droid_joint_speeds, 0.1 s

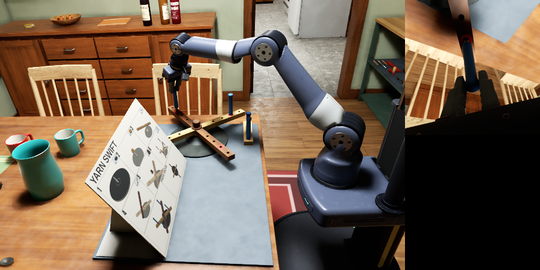R joints 30 53 37 -9 70 22, 622 -370 178, 24 -30 -92, 77 63 0, 20. Torso joints 346. Base. Camera 470 852 721, 3 -84 -54, -100 0 -6

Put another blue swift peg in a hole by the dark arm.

[0.00, 0.01, 0.05, 0.00, -0.06, 0.00, 0.83, 0.000, 0.000, 0.000, 0.00]
